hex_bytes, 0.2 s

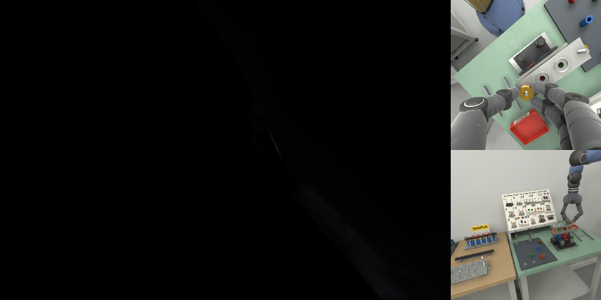R -27 413 436, 0 100 0, 31 0 95, 20, tips 0 -23 177, 15 20 178, -15 19 178. Camera 1435, -1 53 85, 100 2 0

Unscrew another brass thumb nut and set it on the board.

800800800800800800E0F8008008008007D6800800803802
